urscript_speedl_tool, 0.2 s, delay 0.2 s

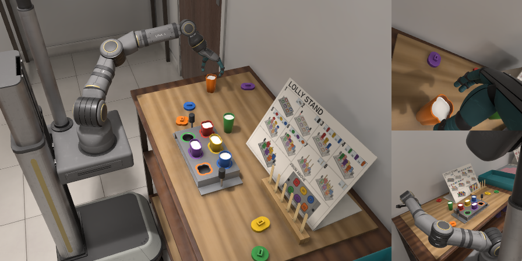R 66 931 1403, 0 100 0, 92 0 -39, 68, tips 13 -1 105, 20 80 105, 5 79 105. Base. Camera 1046, 0 67 74, 100 0 0

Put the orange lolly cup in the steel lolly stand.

speedl(in_tool([-0.005, 0.000, 0.048, 0.00, 0.00, 0.00]), a=5)
rq_move(68)
set_thumb([0.000, 0.024, 0.000])
set_index([0.000, -0.026, 0.000])
set_middle([0.000, -0.026, 0.000])
set_base([0.000, 0.000, 0.00])
